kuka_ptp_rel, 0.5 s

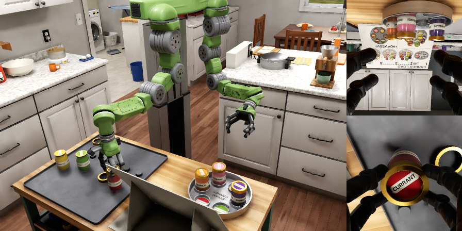R joints 80 -12 74 38 137 124 -120, 156 -631 104, 0 -1 -100, -100 7 0, 38, tips 19 -26 146, 18 28 146, -18 29 146, -18 -28 146. L joints -15 -19 30 89 88 -83 -137, 433 -116 157, 18 -92 -34, 98 19 0, 67, tips 18 42 146, 18 -41 146, -18 -42 147, -18 42 146. Torso joints 820. Base. Camera 1074 -1182 883, -62 63 -46, 73 68 -5

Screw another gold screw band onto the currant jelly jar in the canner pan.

R: PTP_REL {A1 -0.06, A2 -0.72, A3 3.05, A4 -0.36, A5 -1.91, A6 3.10, A7 -1.85}
R: GRIP(23.6)
R: SET_middle({middle_x 0.0, middle_y 0.0, middle_z -1.0})
R: SET_ring({ring_x 0.0, ring_y 0.0, ring_z -1.0})
L: PTP_REL {A1 0.14, A2 -0.06, A3 0.00, A4 0.04, A5 0.15, A6 -0.13, A7 -0.05}
L: GRIP(67.3)
